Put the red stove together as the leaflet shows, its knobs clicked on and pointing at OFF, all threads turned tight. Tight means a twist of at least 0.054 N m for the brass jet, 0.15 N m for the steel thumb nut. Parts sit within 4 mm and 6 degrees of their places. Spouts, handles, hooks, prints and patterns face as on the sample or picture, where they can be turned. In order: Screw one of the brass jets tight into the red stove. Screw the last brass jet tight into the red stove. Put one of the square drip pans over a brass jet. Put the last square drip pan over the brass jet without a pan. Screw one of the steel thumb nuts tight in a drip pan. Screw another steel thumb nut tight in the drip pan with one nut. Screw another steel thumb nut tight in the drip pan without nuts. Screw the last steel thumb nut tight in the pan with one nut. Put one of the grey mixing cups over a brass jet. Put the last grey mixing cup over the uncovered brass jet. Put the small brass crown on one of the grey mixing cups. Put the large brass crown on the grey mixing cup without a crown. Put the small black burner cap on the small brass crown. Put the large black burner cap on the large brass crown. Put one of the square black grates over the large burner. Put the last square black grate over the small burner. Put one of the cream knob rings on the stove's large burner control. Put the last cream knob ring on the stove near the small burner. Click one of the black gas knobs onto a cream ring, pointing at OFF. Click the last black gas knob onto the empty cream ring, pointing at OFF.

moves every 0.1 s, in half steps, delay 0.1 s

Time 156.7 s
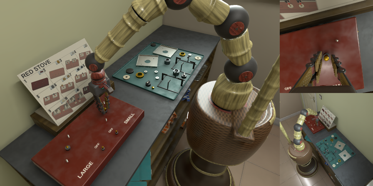C543 R449679416499600500559501581028e531542416

R504496502500384500500
R504496502500384500500
R501496502500384500500
R503498501500384500500
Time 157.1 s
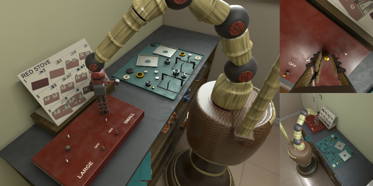C543 R449678416499600500479500598028e531542416

R503498501500384500500
R503496501500382500500
R503494501500382500500
R503496501500384500500
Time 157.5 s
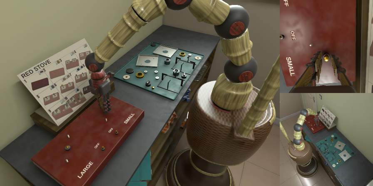C543 R449678416499600500412500548028e531542416

R503496501500384500500
R503498501500384500500
R503496501500384500494
R504496502500384500500
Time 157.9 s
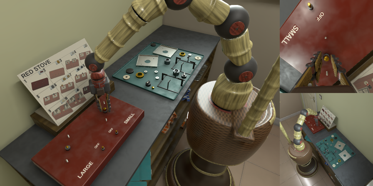C543 R449679416500600500406500466028e531542416

R502496503500384500500
R503496501500384500500
R503496501500390500476
R503496501498430501500
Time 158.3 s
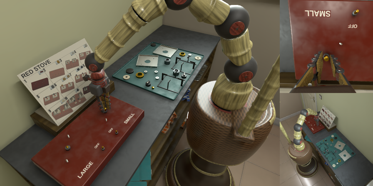C543 R449678416499600500462500407021e531542416

R503496501498474501500
R504496502500496500500
hold
hold
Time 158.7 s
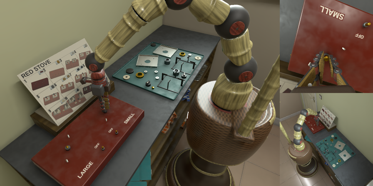C543 R449679416499600500483500401014e531542416

hold
hold
R504496502500508500500
R504496502500548500500
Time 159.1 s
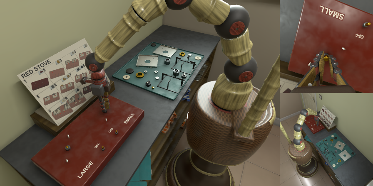C543 R449679416499600500482500402013e531542416

R504496502500590500500
R504496502500612500500
R504496502500618500500
R504496502500618500500
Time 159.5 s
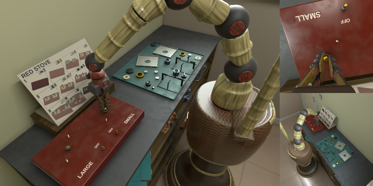C543 R449679416499600499428499431013e531542416

R504496502500618500500
R504496502500618500500
R504496502500618500500
R504496502500618500500
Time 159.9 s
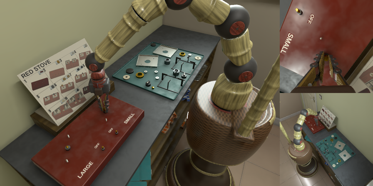C543 R449679416499600500400499509013e532542416

R505496501500618500500
R505496501500618500500
R505496501499620498500
R505496501499620498500
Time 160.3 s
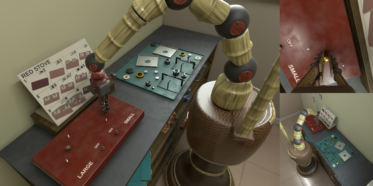C543 R449679416499600500441499581013e532542416

R504496500500618500500
R504496500500618500500
R504496500500618500500
R504496500500618500500
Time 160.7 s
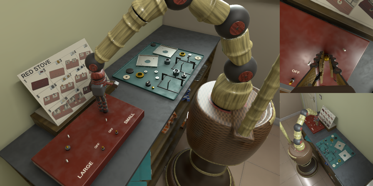C543 R449679416499600500522500598013e531542416

R503496501500618500500
R503496501498618501500
R503496501500618500500
R503496501500618500500
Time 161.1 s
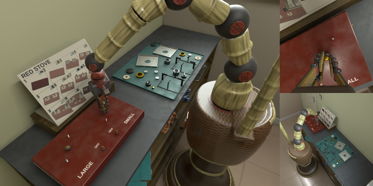C543 R449679416499600500588501547013e531542416

R503496501501616502500
R503496501501616502500
R503496501500616500500
R503496501500616500500
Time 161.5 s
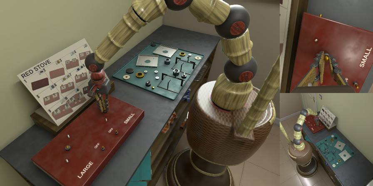C543 R449679416500600500594500465013e531542416

R503496501501618502500
R503496501501618502500
R503496501501608502500
R503496501501568502500
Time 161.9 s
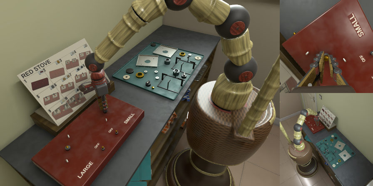C543 R449679416500600500536500407013e531543416

R504496502500526500500
hold
hold
R504496502500500500515
hold
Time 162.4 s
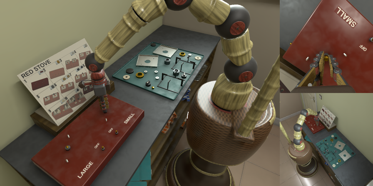C543 R449679416499600499516500401013e531542416

hold
hold
hold
hold
hold
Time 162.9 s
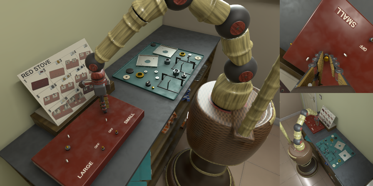C543 R449679416500600500516500401022e531542416

hold
R502496499501492502500
R503496501500454500500
R503496501500410500500
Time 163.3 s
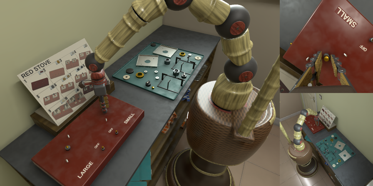C543 R449679416499600500518500402028e531542416

R501496502500388500500
R503496501500384500500
R503496501500384500500
R504498502500384500500
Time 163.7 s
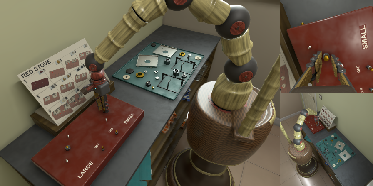C543 R449679416499600500579501439028e531542416

R504496502500384500500
R503496501500382500500
R501496502500382500500
R503496501499384498500
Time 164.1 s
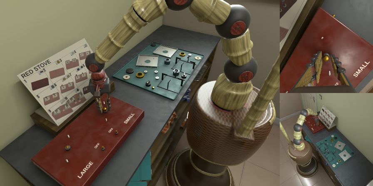C543 R449679416499600500598501519028e532542416

R503496501499384498500
R503496501500384500500
R504498502500384500500
R504496502500384500500
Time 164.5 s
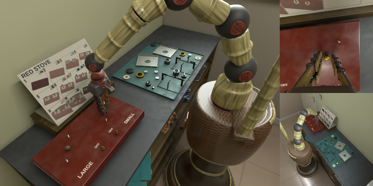C543 R449679416499600500551500586028e531543416

R501496502500384500500
R501496502500384500500
R503496501500382500500
R503496501500382500500
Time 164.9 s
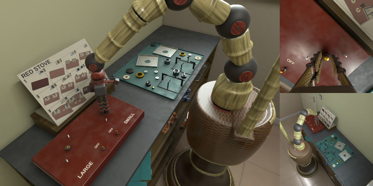C543 R449679416499600500469500595028e531543416

R503496501500384500500
R503496501500384500500
R503496501500384500500
R503496501500384500500
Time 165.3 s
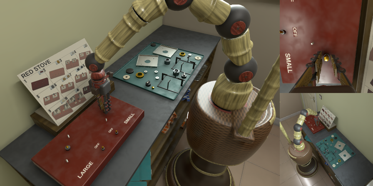C543 R449679416499600500408499539028e532543416

R503496501500384500500
R503496501500384500494
R503496501500382500500
R504496502500382500500
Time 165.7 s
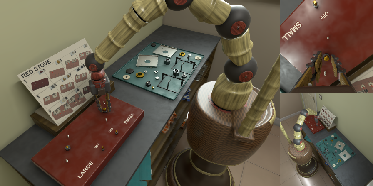C543 R449679416499600500410499457028e532543416

R504498502500384500500
R503498501500392500477
R501496502500430500500
hold
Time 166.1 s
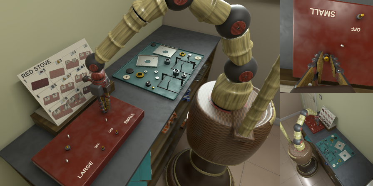C543 R449679416499600500471500404018e532543416

hold
hold
R504496502500500500500
hold
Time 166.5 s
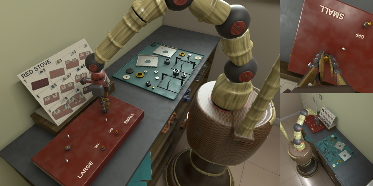C543 R449679416499600500483500402014e531543416

hold
R504496502500508500500
R504496502500546500500
R504496502500588500500
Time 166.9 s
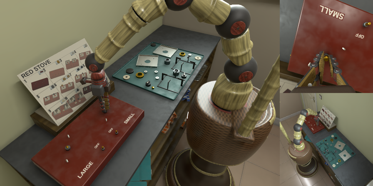C543 R449679416499600500481499402013e532543416

R504496502500610500500
R504496502500614500500
R504496502500614500500
R504494502500614500500
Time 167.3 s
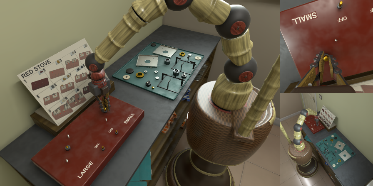C543 R449679416499600500422499437013e532543416

R504494502500616500500
R504494502500616500500
R505494501500614500500
R505494501500614500500
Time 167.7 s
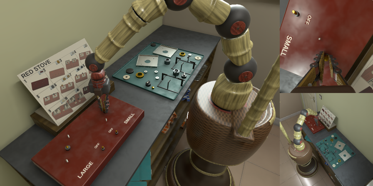C543 R449679416499600500401499515013e532543416

R505494501500614500500
R505494501500616500500
R504494500500616500500
R504494500499614498500
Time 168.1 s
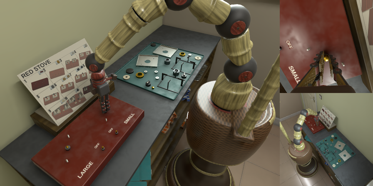C543 R449679416499600500443499582013e532542416

R504494500499614498500
R504494500498616501500
R503496501500616500500
R503496501500616500500
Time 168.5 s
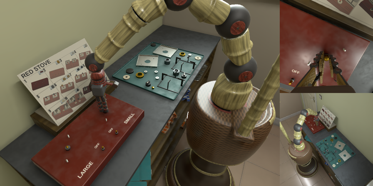C543 R449679416499600500522500598013e532543416

R503496501498616501500
R503496501499614503500
R503496501500614500500
R503496501500614500500
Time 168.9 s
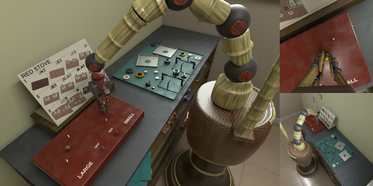C543 R449679416499600500586501550013e532543416

R501496502499616503500
R503496501499616503500
R503496501500614500500
R503496501500606500500
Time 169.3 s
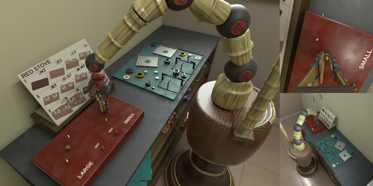C543 R449679416499600500596501471014e532543416

R504496502501570502500
hold
R503496501500506500500
hold
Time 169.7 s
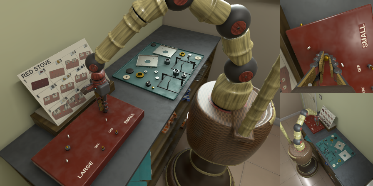C543 R449679416499600500569501428013e532543416

R503496501500504500500
R503496501500522500500
R503496501500538500500
R504496502498532501500
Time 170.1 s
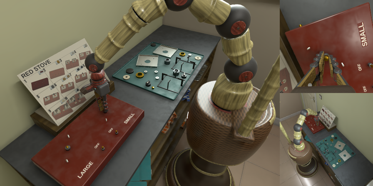C543 R449679416500600500564500423013e531543416

hold
hold
R504496502502500499512
hold
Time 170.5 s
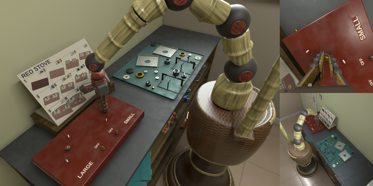C543 R449679416499600499553500415013e532543416

hold
hold
hold
hold
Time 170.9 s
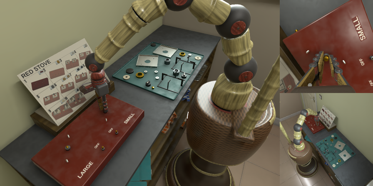C543 R449679416500600500553500415020e532543416

hold
hold
R501482502
R504464502498498501500
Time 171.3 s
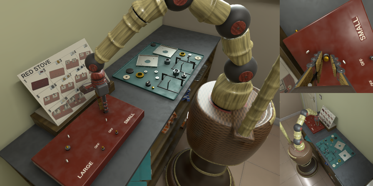C543 R449679416500600500553500415025e531543416

R514444512499484503500
R533440529500468500500
R561450559500446500500
R587472584500430500500
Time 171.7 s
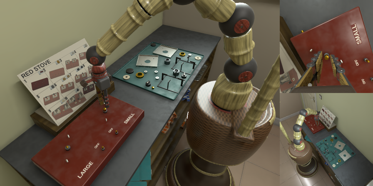C543 R452670419499600500563501422025e538537417

R601492596500422500500
R601506596501420497500
R600516594501420497500
R600520594502420499500
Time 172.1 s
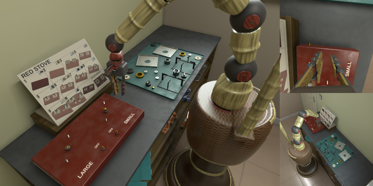C543 R471667438498600499594501466025e551529425

R601518596502422499500
R601518596502422499500
R599520597502420499500
R598522595502420499500
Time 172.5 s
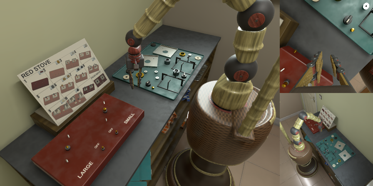C543 R491672458498600499598502522025e561526433

R591526588503426498500
R581528578503434498500
R562534558502446499500
R542538540502458499500
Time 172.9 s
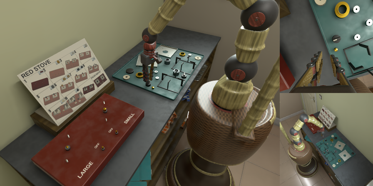C543 R510677476498600499572501569025e567526441

R522532522503472498500
R510520508503484498500
R503508501502492499500
hold
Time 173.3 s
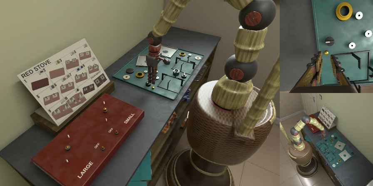C543 R516684482499600500555500583025e566529446

hold
hold
hold
R501498497
hold
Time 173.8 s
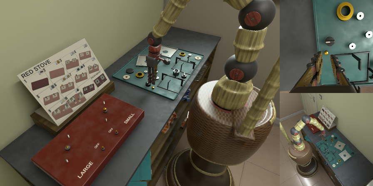C543 R516685482499600500554500584025e565530446

hold
hold
R502510499
R502526499
R502540499
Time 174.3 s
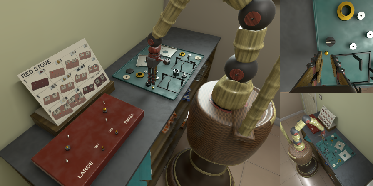C543 R516686482499600500554500584025e565530446

R502544499
R503540498
R502530499
R502520499
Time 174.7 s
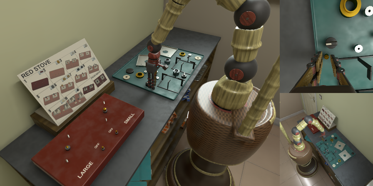C543 R516696482500600500554500584025e560535450

R502510499
R502504499
Re481492516
hold
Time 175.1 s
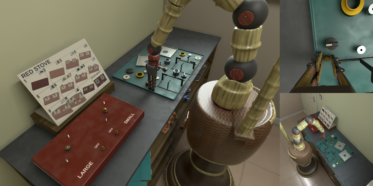C543 R516698482499600500554500584025e558537452

R502496499500500500475
hold
hold
hold
